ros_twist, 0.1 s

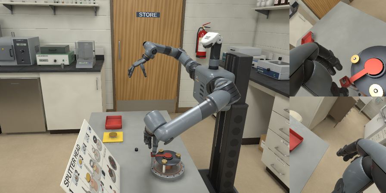R 521 -273 290, 0 -1 -100, 100 0 0, 96, tips 17 -13 122, 29 106 123, 6 107 125, -18 107 121. L 500 468 119, 1 -1 -100, -1 100 -1, 37, tips 17 -20 123, 26 -73 125, 6 -73 124, -13 -40 66. Base. Camera 636 1342 681, -10 -94 -33, -99 10 2

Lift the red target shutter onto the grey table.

right_twist: {linear: {x: 0.000, y: 0.000, z: 0.000}, angular: {x: 0.00, y: 0.00, z: 0.00}}
right_gripper: {position: 0.096}
right_thumb: {thumb_x: 0.000, thumb_y: 0.000, thumb_z: 0.000}
right_index: {index_x: 0.000, index_y: 0.000, index_z: 0.000}
right_middle: {middle_x: 0.000, middle_y: 0.000, middle_z: 0.000}
right_ring: {ring_x: 0.000, ring_y: 0.000, ring_z: 0.000}
left_twist: {linear: {x: -0.001, y: 0.000, z: -0.056}, angular: {x: 0.00, y: 0.00, z: 0.00}}
left_gripper: {position: 0.037}
left_thumb: {thumb_x: 0.000, thumb_y: 0.000, thumb_z: 0.000}
left_index: {index_x: 0.000, index_y: 0.000, index_z: 0.000}
left_middle: {middle_x: 0.000, middle_y: 0.000, middle_z: 0.000}
left_ring: {ring_x: 0.000, ring_y: 0.000, ring_z: 0.000}
cmd_vel: {linear: {x: 0.000, y: 0.000}, angular: {z: 0.00}}
